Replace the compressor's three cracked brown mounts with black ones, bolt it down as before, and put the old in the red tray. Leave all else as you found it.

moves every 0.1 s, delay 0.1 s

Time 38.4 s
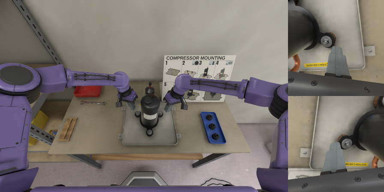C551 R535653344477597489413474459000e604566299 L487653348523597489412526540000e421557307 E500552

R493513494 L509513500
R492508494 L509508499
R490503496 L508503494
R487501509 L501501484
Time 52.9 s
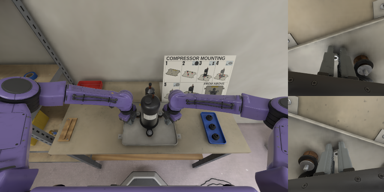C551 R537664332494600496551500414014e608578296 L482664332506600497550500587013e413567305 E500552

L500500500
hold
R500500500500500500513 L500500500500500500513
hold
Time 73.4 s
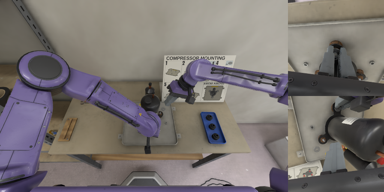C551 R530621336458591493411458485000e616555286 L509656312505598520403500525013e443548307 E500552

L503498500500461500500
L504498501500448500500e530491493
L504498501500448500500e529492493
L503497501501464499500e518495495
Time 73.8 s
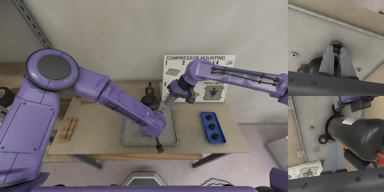C551 R530621336458591493411458485000e615555287 L510656312493598519405499469014e452545305 E500552

L501496500501483499500
L500494500
L500491500
L500492500
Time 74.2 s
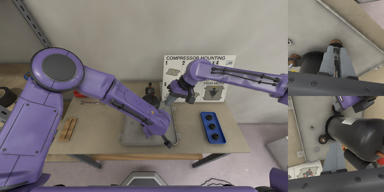C551 R530621336458591493411458485000e616555287 L511654312491598519410500455013e454544304 E500552

hold
hold
hold
L489502495496511500500
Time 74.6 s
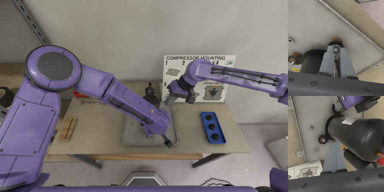C551 R530621336458591493411458485000e616555287 L511653312491598519410500456013e453543304 E500552

L477505490492522499500e464508508
L465510486490531498500e447514510
L462514485490533497500
L472520489493525498500
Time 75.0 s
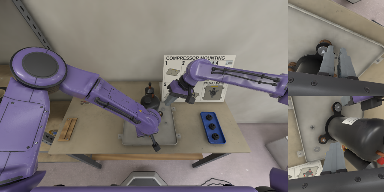C551 R530621336458591493411458485000e616555286 L501656308498599510401499488013e438547307 E500552

L486524494496513499500
L497521498
L501515499
L501508500
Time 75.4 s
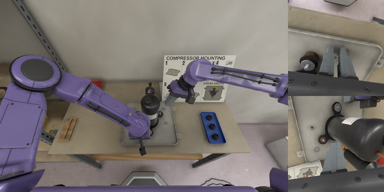C551 R530621336458591493411458485000e615555286 L497663306500600507400500499013e435552308 E500552

Le500504501
hold
hold
hold
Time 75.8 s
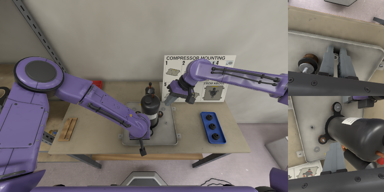C551 R530621336458591493411458485000e616555287 L497664306500600507400500499013e435553309 E500552

L500500500500500500513
hold
hold
hold
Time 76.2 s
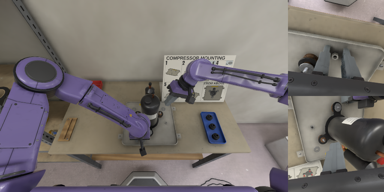C551 R530621336458591493411458485000e616555287 L497664306500600507400500499026e435553309 E500552

L500498500
L500489500
L501479501
L509471504501500500500e499484495
L520471508501500500514e507487496
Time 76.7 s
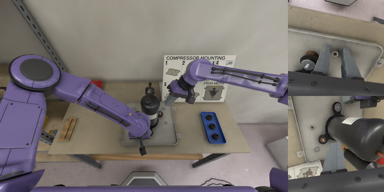C551 R530621336458591493411458485000e616555286 L497659307500600507400500499026e434549307 E500552

L530480512502500501500e520494499
L534492514502500501500e526503502
L526505511502500500500
L514514507
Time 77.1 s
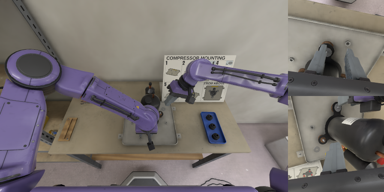C551 R530621336458591493411458485000e616555287 L508653311499600509400499499040e442549308 E500552

L504516502
L501512501
L500506499
hold
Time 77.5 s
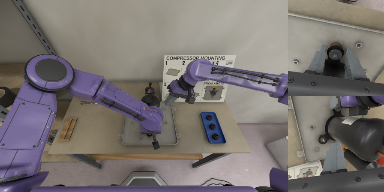C551 R530621336458591493411458485000e616555287 L510658312500599510400500499040e444552308 E500552

hold
hold
L499500500500500500483
hold
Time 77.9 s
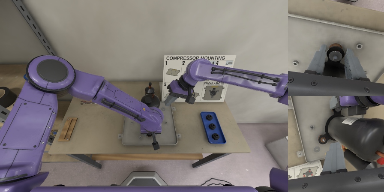C551 R530621336458591493411458485000e616555287 L510658312500599510400500499040e444552308 E500552

hold
hold
L500499500
L500495500500500500495
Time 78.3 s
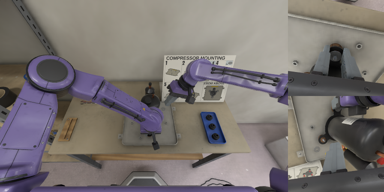C551 R530621336458591493411458485000e616555287 L510658312500599510400500499027e444552308 E500552

L500489500
L500486500
L500487500
L500492500
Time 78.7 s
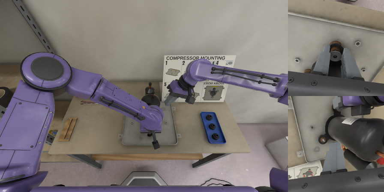C551 R530621336458591493411458485000e616555287 L510654312500599510400500499027e443549307 E500552

hold
L500499500
Le498503501
hold
hold
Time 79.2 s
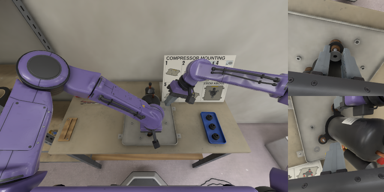C551 R530621336458591493411458485000e616555287 L510653312500599510400500499027e442549307 E500552

hold
L489501494
L475502487499500500500
L458503482497501500500e466493496
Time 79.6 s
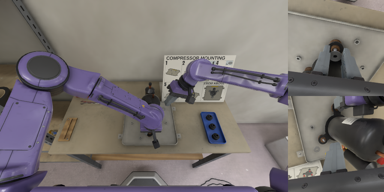C551 R530621336458591493411458485000e615555286 L508653311500599510400500499027e440547307 E500552

L448504483496500500500e455495494
L447508495495500500500e452503494
L454512509496500501500e459509495
L470519514497500501500
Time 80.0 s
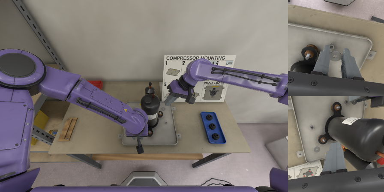C551 R530621336458591493411458485000e616555287 L490655307501600506400501500027e423548305 E500552

L486524509
L497522503
L500516500
hold
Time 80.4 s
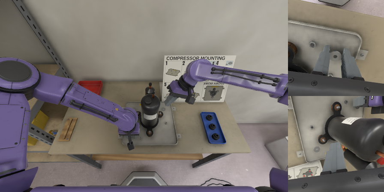C551 R530622336458591493411458485000e616555286 L485664310500600504400500500027e422553306 E500552

hold
hold
L500500500
hold
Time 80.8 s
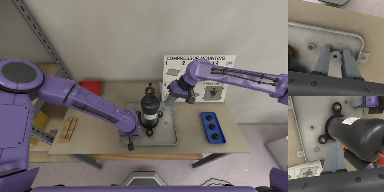C551 R530621336458591493411458485000e616555287 L485665310500600504400500500027e423553307 E500552

L500500500500500500513
hold
hold
hold
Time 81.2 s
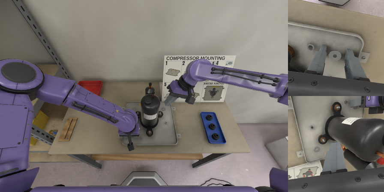C551 R530621336458591493411458485000e616555287 L485665310500600504400500500040e423553307 E500552

L500498500
L499488501500500499500
L498476504499501497460e483488491
L494462511498503493500e464488483
